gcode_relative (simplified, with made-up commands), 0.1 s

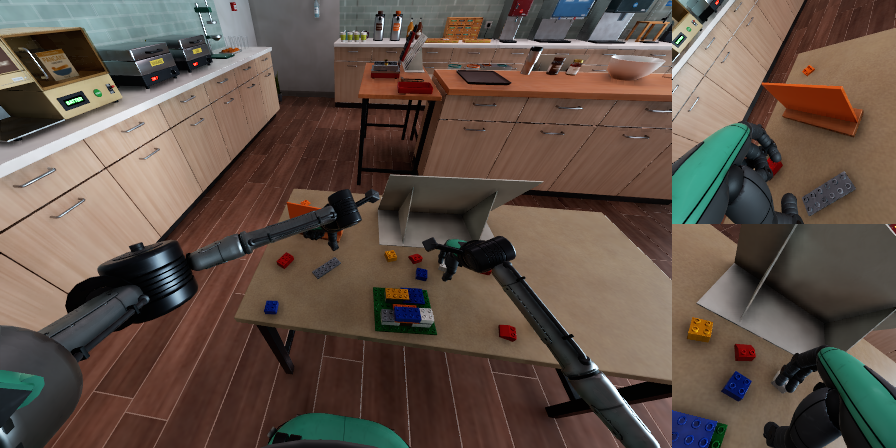R 526 -243 807, -1 1 -100, 99 -17 -1, 42, tips 15 18 124, 24 75 125, 7 76 125, -10 40 66, -21 39 60. L 549 100 856, -1 -1 -100, -70 -71 1, 24, tips 16 -20 106, 16 -74 108, 6 -44 74, -10 -40 66, -21 -39 59. Base. Head 7 40. Camera 117 10 1351, 71 9 -70, 12 -99 -1

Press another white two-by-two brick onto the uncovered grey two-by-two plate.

T1 G91 G1 X16.8 Y-8.5 Z-5.9 A-0.1 B-0.1 C-2.0 S42.5
T2 G91 G1 X0.0 Y0.0 Z0.0 A0.0 B0.0 C0.0 S24.2
